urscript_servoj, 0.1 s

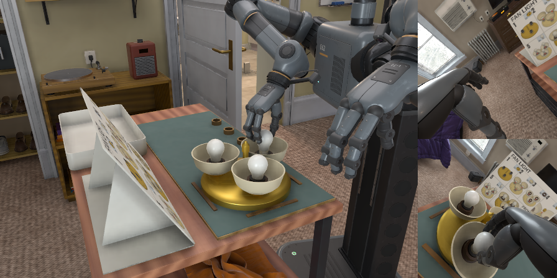R joints 111 33 -94 130 58 -67 105, 377 159 128, 0 0 -100, 89 46 0, 39, tips 16 19 123, 26 74 125, 6 74 124, -14 42 56. L joints -23 66 64 121 74 -101 21, 351 571 278, 0 0 -100, -94 -35 0, 96, tips 17 13 122, 29 -106 123, 6 -107 125, -18 -107 121. Torso joints 579. Camera 630 1012 518, -11 -90 -41, -99 13 -3
servoj([1.9287, 0.5674, -1.6411, 2.2677, 1.0162, -1.1668, 1.8372]) # right
rq_move(151) # right
set_thumb([0.016, 0.019, 0.123]) # right
set_index([0.026, 0.074, 0.125]) # right
set_middle([0.006, 0.074, 0.124]) # right
set_ring([-0.014, 0.042, 0.056]) # right
servoj([-0.4087, 1.1590, 1.1169, 2.1160, 1.2952, -1.7545, 0.3601]) # left
rq_move(0) # left
set_thumb([0.017, 0.013, 0.122]) # left
set_index([0.029, -0.106, 0.123]) # left
set_middle([0.006, -0.107, 0.125]) # left
set_ring([-0.018, -0.107, 0.121]) # left
set_torso([0.579])

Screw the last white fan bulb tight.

servoj([1.9782, 0.3993, -1.5826, 2.1589, 1.2211, -1.4691, 2.2338]) # right
rq_move(190) # right
set_thumb([0.018, 0.036, 0.120]) # right
set_index([0.025, 0.064, 0.123]) # right
set_middle([0.006, 0.066, 0.122]) # right
set_ring([-0.013, 0.042, 0.057]) # right
servoj([-0.4075, 1.1618, 1.1162, 2.1126, 1.2964, -1.7544, 0.3600]) # left
set_torso([0.578])
